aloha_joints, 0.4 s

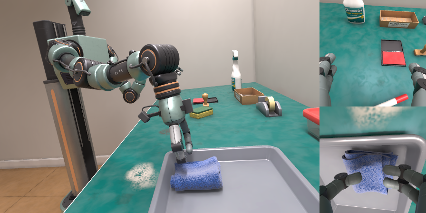R joints 60 39 33 16 -87 -122, 602 -648 51, 15 -14 -98, 2 99 -14, 33, tips 0 -26 130, 12 24 130, -12 24 130. L joints 19 0 136 0 -107 90, 541 238 182, 74 0 -67, 0 -100 0, 126, tips 0 75 145, 12 -74 147, -12 -74 147. Torso joints 532. Camera 647 -1089 282, -19 96 -22, 98 16 -13
[0.333, 0.001, 2.366, -0.003, -1.862, 1.570, 1.00, 0.000, 0.075, 0.145, 0.012, -0.074, 0.147, -0.012, -0.074, 0.147, 1.048, 0.678, 0.582, 0.287, -1.518, -2.126, 0.26, 0.000, -0.026, 0.130, 0.012, 0.024, 0.130, -0.012, 0.024, 0.130, 0.532]

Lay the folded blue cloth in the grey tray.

[0.333, 0.000, 2.366, -0.004, -1.862, 1.569, 1.00, 0.000, 0.075, 0.145, 0.012, -0.074, 0.147, -0.012, -0.074, 0.147, 1.030, 0.672, 0.571, 0.289, -1.493, -2.127, 0.26, 0.000, -0.025, 0.130, 0.012, 0.024, 0.130, -0.012, 0.024, 0.130, 0.532]
